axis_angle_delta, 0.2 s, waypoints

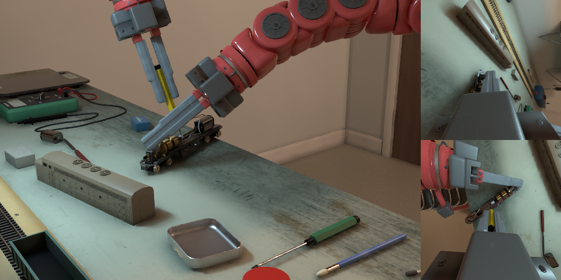R 588 -248 946, -15 30 -94, 93 -28 -24, 10. L 654 -185 899, 79 -22 -57, 43 -45 78, 0. Camera 991 447 1140, -54 -78 -32, -82 58 -3

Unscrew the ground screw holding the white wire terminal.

right position: 0.0 0.0 0.0; rotation: -0.27 0.44 -0.86 0.1; gripper: 0.1
left position: 0.0 0.0 -0.1; rotation: -0.40 0.80 0.45 0.9
